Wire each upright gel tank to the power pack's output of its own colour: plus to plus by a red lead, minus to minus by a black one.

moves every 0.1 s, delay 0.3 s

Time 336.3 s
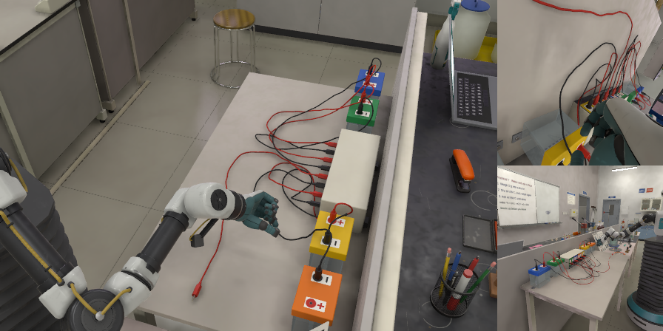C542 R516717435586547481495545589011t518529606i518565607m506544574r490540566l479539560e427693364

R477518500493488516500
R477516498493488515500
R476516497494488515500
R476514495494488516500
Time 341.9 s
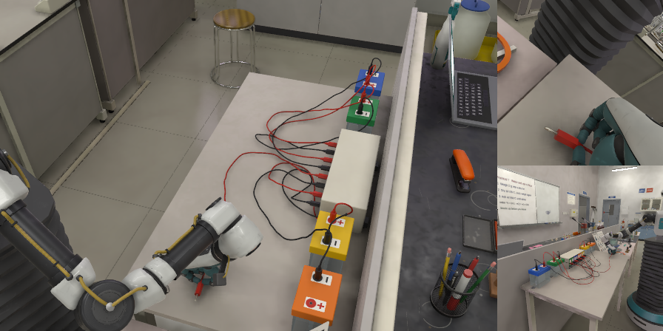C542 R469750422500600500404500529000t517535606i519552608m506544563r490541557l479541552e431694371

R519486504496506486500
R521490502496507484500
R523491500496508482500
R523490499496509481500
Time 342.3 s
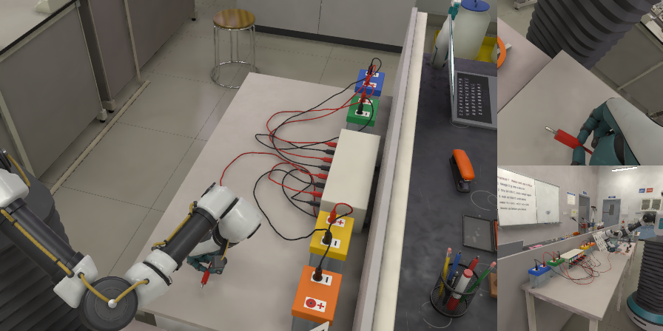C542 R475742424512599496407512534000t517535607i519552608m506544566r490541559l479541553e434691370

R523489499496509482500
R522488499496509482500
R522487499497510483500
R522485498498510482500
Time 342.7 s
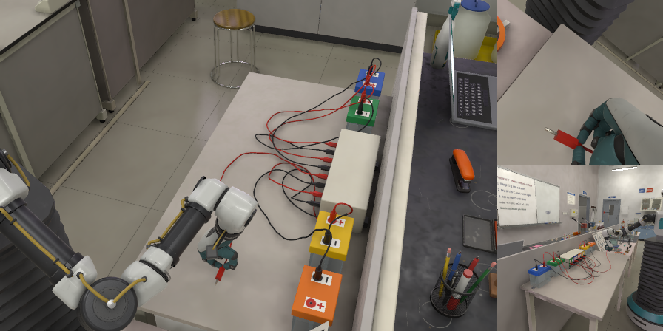C542 R485739424534593488417536542000t517535607i519552608m506544567r490541559l479540554e434689368

R521484497499510483500
R521483497499510482500
R520483497499511483500
R519483497500511483500
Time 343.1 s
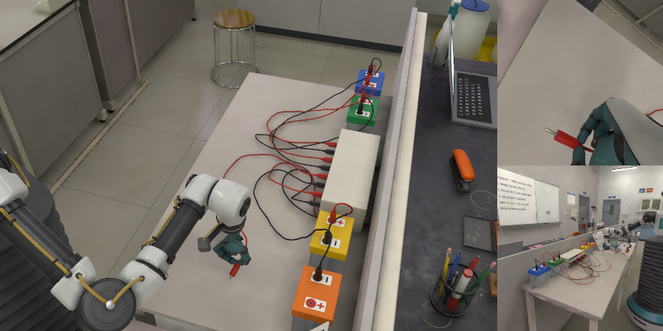C542 R495734423553582479434555551000t517535607i519552608m506544567r490541559l479540554e434688367

R519481496501511483500
R518481495501511483500
R517480494501511483500
R517480494502512483500
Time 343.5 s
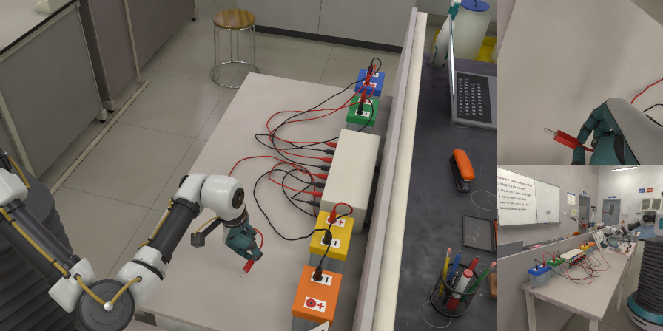C542 R504727421566569470456568559000t517535607i519552608m506544567r490541559l479540554e433688365

R516479494503512483500
R515480494504511484500
R514481493504511484500
R513481492504511484500
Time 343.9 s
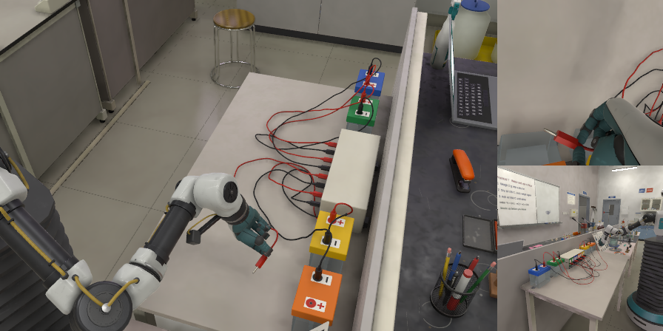C542 R512719418575554460483573566000t517535607i519552608m506544567r490541559l479540554e433686363

R513481491504511483500
R512481491505510483500
R512482491506511483500
R511482490506510484500
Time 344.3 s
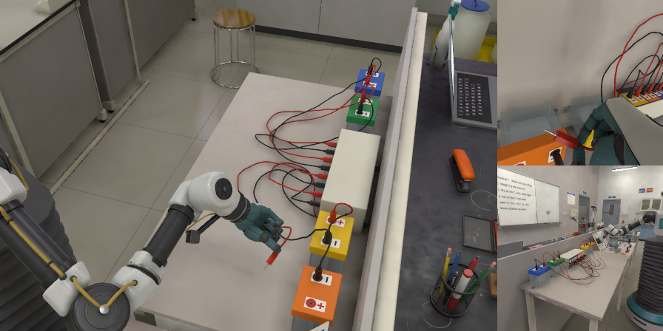C542 R518711415578540451509570571000t517535607i519552608m506544567r490541559l479540554e432685362

R510484490506510484500i501496498m500500501r500500501l500500501
R509484489507509484500
R508487489508509484500
R508486488507508483500
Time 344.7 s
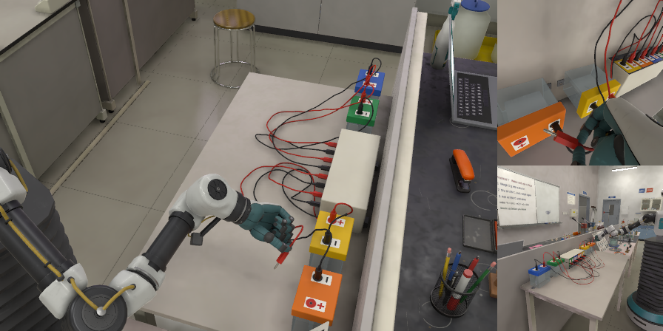C542 R523704410578527443533559573000t517535607i519552608m506544567r490541559l479540554e431685360

R508488487508508483500
R508490487508507483500
R508493486509506483500
R508496484509506483500
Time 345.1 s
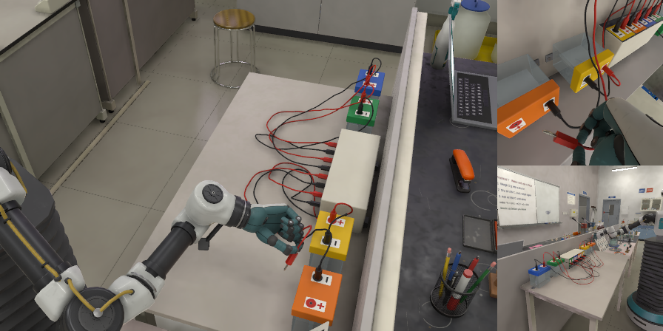C542 R526699405575516436554541574000t517534607i519552608m506544567r490541560l478540555e431683357

R508499482509504483500
R508503480510503483500
R507507479509501483500
R506511480509500485500
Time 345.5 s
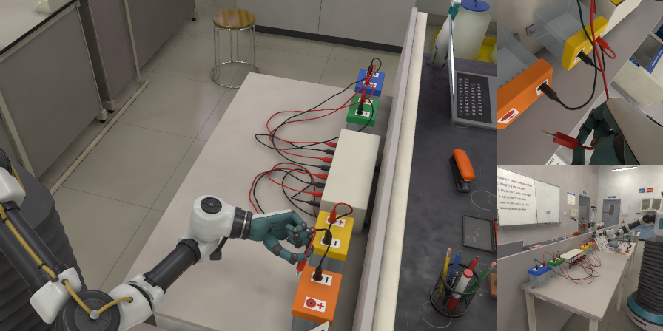C542 R530697399572508431567518572000t517534607i519552608m506544567r490541560l478540555e429682355

R504515484507500489500
R503517489505500493500
R501515494502500496500
R500510498
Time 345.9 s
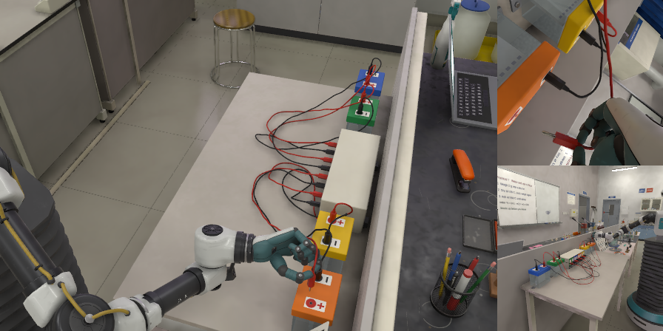C542 R533700391572501431569495572000t517534607i519552608m506544567r490541560l478540555e427681352

R499506500
hold
hold
hold
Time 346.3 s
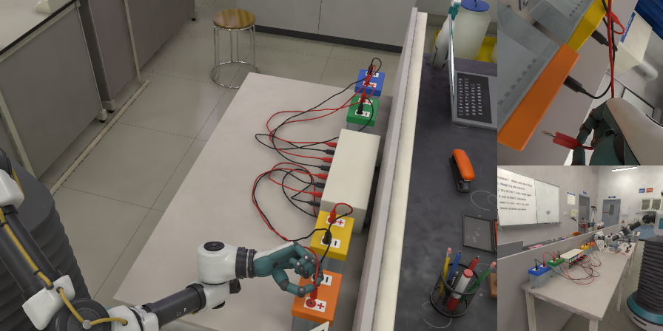C542 R534706389572500431569489572000t517534607i519552608m506544567r490541560l478540555e424686354

hold
R499498501501500500500
R499499501503500500500
R499500502505500500500
R499501502506500501500
R498502503506500501500
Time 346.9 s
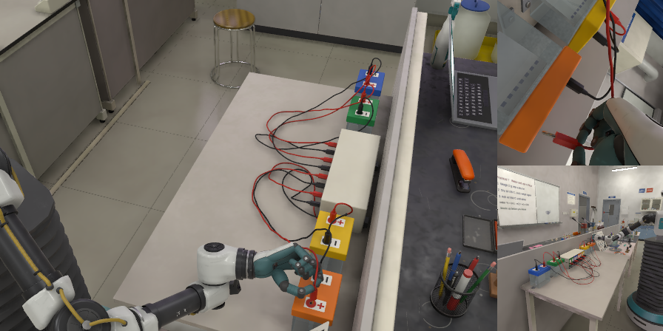C542 R534707389572500431569489572000t517534607i519552608m506544567r490541560l478540555e424687355

R498503502
R499503501
R499503500
R499503500
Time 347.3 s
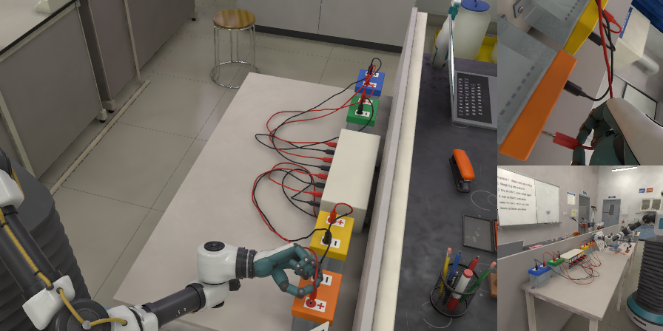C542 R534708389572506431569485571000t517534607i519552608m506544567r490541560l478540555e424688355

R499503500
hold
R499500501
hold
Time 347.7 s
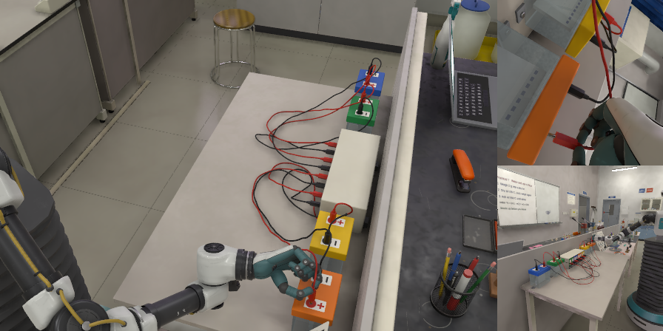C542 R534710389572507431569484571000t517534607i519552608m506544567r490541560l478540555e423689356

hold
hold
R499501500t501504498
R499504500t502507497i501493496m500500499r500501499l500500499
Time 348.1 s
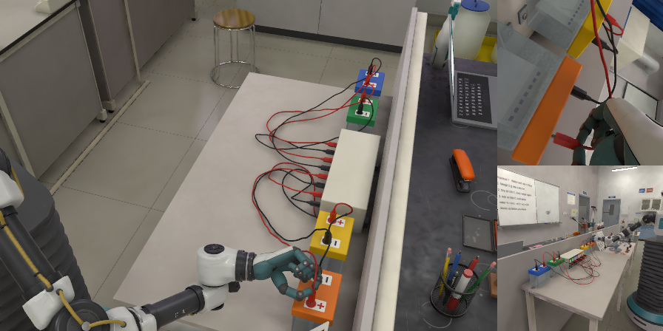C542 R534711389572507431569484571000t516535607i519552608m506544567r490541560l478540555e423690356

R499507501t502509496i501492495m500500497r500501498l500501498
R499509501t502510495i502491494r500501497
R499509501t502508497i501493496l501501498
R498511500t502505498i501495497m500500501r499500500l501500500
R498512499m500500502r500499502l501499501
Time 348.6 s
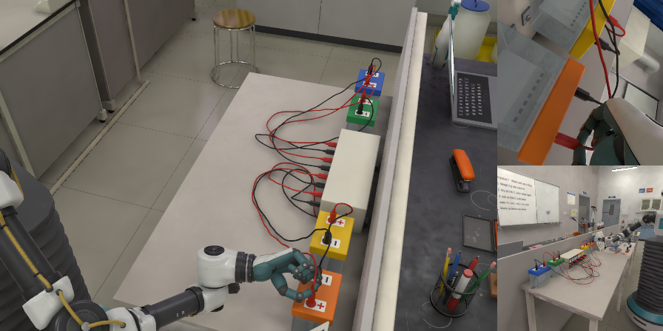C542 R533712389572507431569484570000t516535607i519551608m507544566r490542559l478541554e422691357

R499512499t504506497i502493495m500500502l500499502
Ri502492495
Rt504507496i501491494
hold
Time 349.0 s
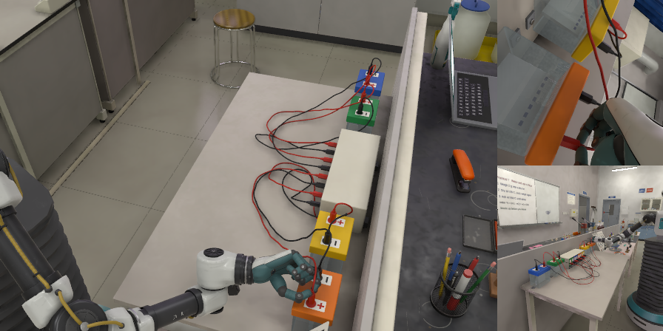C542 R533714390572506431569483571000t514536606i519553609m507544566r490542558l479541553e422693358

Rt506509496i501489494
hold
Rt507511495i503488493m500500499r500501499l501500499
R499502500
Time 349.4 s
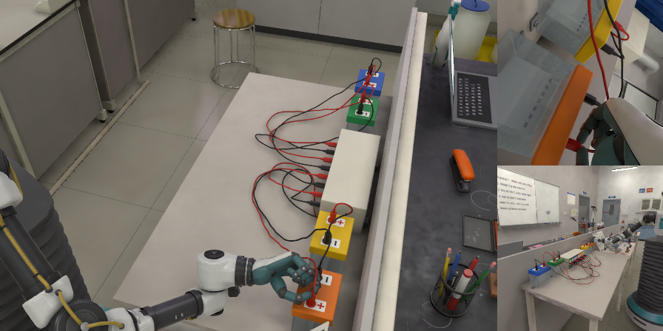C542 R533715390572506431569483571000t512535606i519553609m507544567r490541560l478540554e421694359

R499499499t507512494i503488492m500500498r500501498l500501499
R500496500t507512493i503487491l500501499
R500495500
Rt505514492i503486490m500501499r500500499l500500499
hold
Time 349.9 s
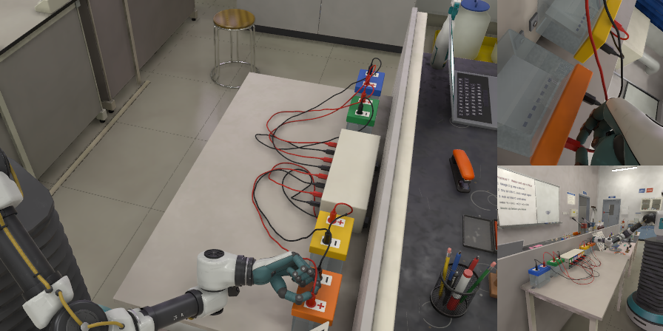C542 R533715389572507431569484571000t513535607i519553609m507544565r490542558l478541553e421694358

Rt503512494i503488492m500501499r500501498
Rt503513493i503487491m500500499l500501499
hold
R499499501t503509495i502493493m500499501r500499501l501500501
R499501502t501500499i499506498m500498504r500498504l501498503
R498501503t501492499i498518500m500497507r500499506l501497506
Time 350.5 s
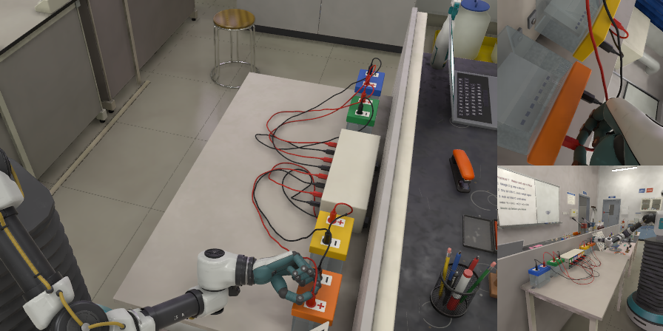C542 R534714389572507431569484571000t516536606i519551608m507545563r490543556l478542551e422693358

R496500505t501490499i498519500m499500508r500498508l501498506
R493497507t502489500l500499504
R488494510t501491501m500501504l500500503
R482488513t500496501
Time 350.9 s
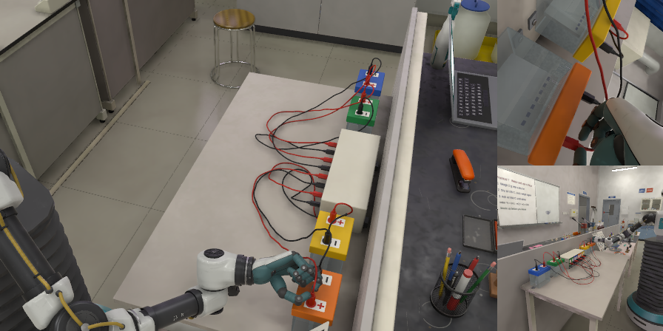C542 R533714390572507431569484571006t515532605i518563607m507542569r490542561l479539556e422693358

R476483515t500500501r500500501
R470478516i500499500
R467475515
R467475513
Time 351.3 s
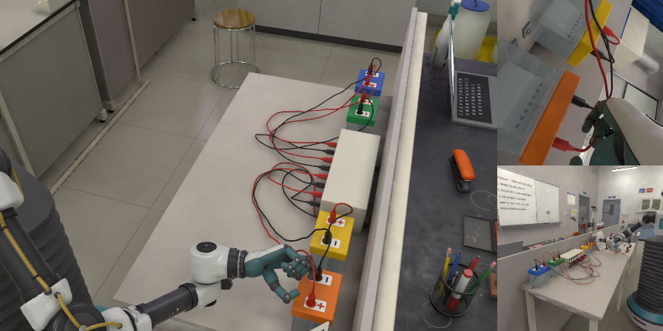C542 R528712393572507431569484571020t517522606i517571607m506543574r490540566l479539559e420693357

R470476511
R477482508
R484487506
R492493503
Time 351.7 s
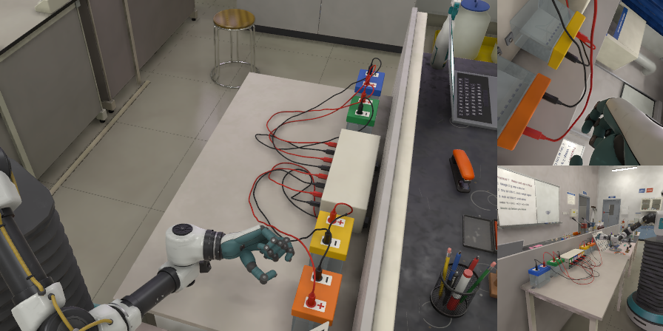C542 R516703399572507431569484571019t517523607i517570607m506543574r490540566l479539560e419689352

hold
R499498501
hold
hold
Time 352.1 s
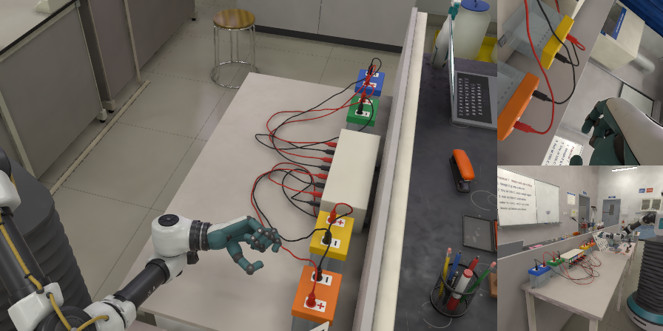C542 R510699400572507431569484571019t517523607i517570607m506543574r490540566l479539560e420685349

hold
hold
R500499502
hold
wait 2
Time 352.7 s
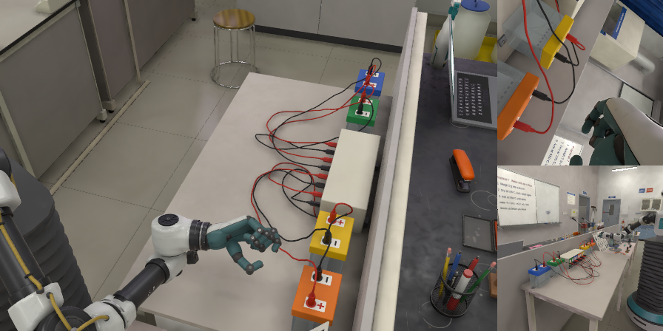C542 R510699400572507431569484571019t517523607i517570607m506543574r490540566l479539560e420685349

hold
hold
hold
hold
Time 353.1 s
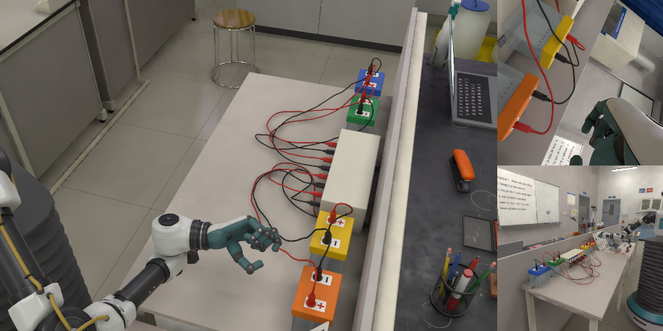C542 R510699400572507431569484571019t517523607i517570607m506543574r490540566l479539560e419686349

hold
hold
hold
hold
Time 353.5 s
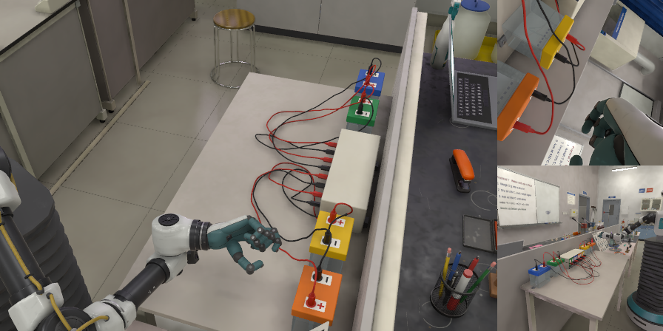C542 R510699400572507431569484571019t517523607i517570607m506543574r490540566l479539560e419686349

done
